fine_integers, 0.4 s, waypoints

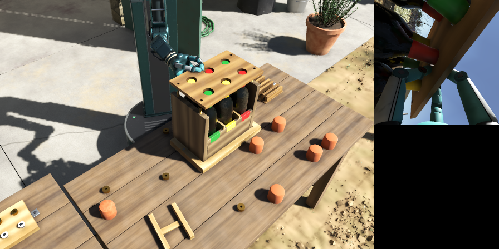R 551 81 321, 83 45 31, -26 -18 95, 5, tips 0 -20 149, 5 3 151, -5 3 152. Base. Camera 1495 -174 1037, -68 15 -72, 22 98 0
55106,8062,32115,7731,12593,17742,469,0,-1986,14948,536,309,15125,-509,294,15158,0,0,0

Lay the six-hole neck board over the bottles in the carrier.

55142,8074,30072,7720,12501,17801,1944,0,-1,13945,-2333,-1273,12632,2406,-1315,12620,3,0,4
